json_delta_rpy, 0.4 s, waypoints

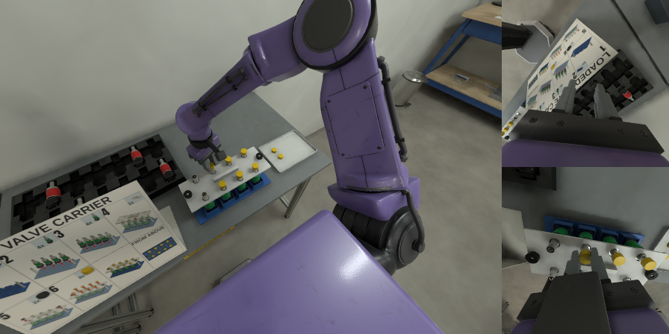R 485 -111 157, 0 0 -100, 38 -93 0, 23. L 461 421 330, 0 0 -100, 83 56 0, 36. Base. Head -33 56. Camera 110 -39 668, 47 -30 -83, -54 -84 0

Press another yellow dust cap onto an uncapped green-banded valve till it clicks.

{"right": {"position": {"x": -0.1, "y": 0.1, "z": -17.0}, "rotation": {"roll": 0.0, "pitch": -0.1, "yaw": 0.0}, "grip": 0.00}, "left": {"position": {"x": -0.4, "y": -0.1, "z": 0.2}}}
